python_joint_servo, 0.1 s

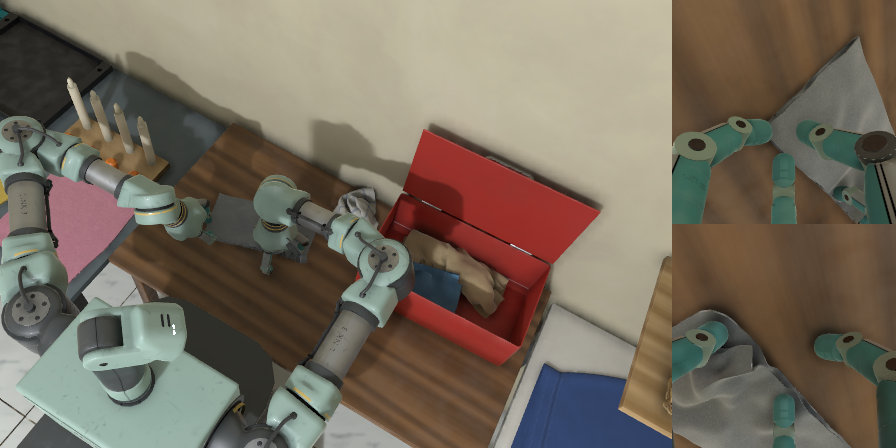R joints 99 8 -105 94 125 -90 -20, 466 30 17, 0 0 -100, -65 76 0, 67, tips 0 -54 147, 30 17 147, -32 19 146. L joints 94 53 -100 141 -148 94 73, 430 200 36, 43 -8 -90, 89 20 40, 22, tips 0 19 147, 17 -9 146, -16 -10 147. Torso joints 245. Base. Camera -84 -304 1232, 49 18 -85, 49 -87 10
right.servo_j([1.734, 0.132, -1.840, 1.632, 2.184, -1.570, -0.355])
right.gripper.move(0.067)
right.move_thumb(0.000, -0.054, 0.147)
right.move_index(0.030, 0.017, 0.147)
right.move_middle(-0.032, 0.019, 0.146)
left.servo_j([1.641, 0.930, -1.740, 2.453, -2.575, 1.649, 1.274])
left.gripper.move(0.022)
left.move_thumb(0.000, 0.019, 0.147)
left.move_index(0.017, -0.009, 0.146)
left.move_middle(-0.016, -0.010, 0.147)
torso.move(0.245)
base.move(0.000, 0.000, 0.000)

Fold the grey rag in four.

right.servo_j([1.755, 0.130, -1.837, 1.632, 2.204, -1.577, -0.342])
right.gripper.move(0.055)
right.move_thumb(0.000, -0.041, 0.147)
right.move_index(0.028, 0.016, 0.147)
right.move_middle(-0.028, 0.017, 0.146)
left.move_thumb(0.000, 0.020, 0.147)
left.move_middle(-0.017, -0.010, 0.147)
